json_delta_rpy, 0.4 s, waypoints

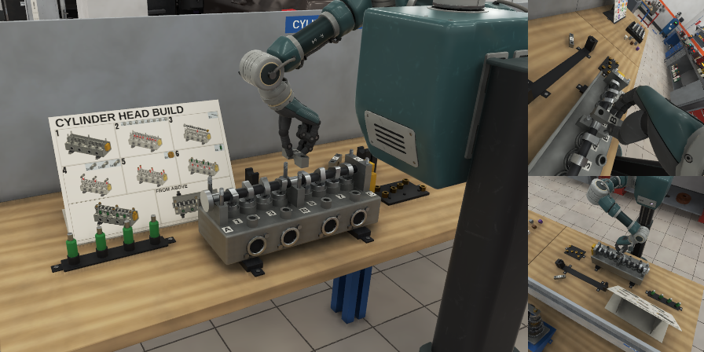R 437 5 219, 1 0 -100, 2 -100 0, 15, tips 15 33 124, 23 63 125, 6 63 125, -10 42 56, -22 42 50. Base. Camera -462 587 640, 79 -44 -42, -48 -88 3

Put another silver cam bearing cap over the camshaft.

{"arm": {"position": {"x": 0.0, "y": -0.1, "z": -5.2}, "rotation": {"roll": 0.1, "pitch": 0.0, "yaw": 0.0}, "grip": 0.00, "thumb": {"thumb_x": 2.2, "thumb_y": 20.7, "thumb_z": -7.4}, "index": {"index_x": -1.3, "index_y": -10.3, "index_z": -3.2}, "middle": {"middle_x": -0.4, "middle_y": -10.2, "middle_z": -4.2}, "ring": {"ring_x": -0.1, "ring_y": 0.2, "ring_z": -0.1}, "little": {"little_x": 0.7, "little_y": -0.8, "little_z": 0.3}}, "base": {"forward": 0.0, "left": -0.1, "turn_left": 0.0}}
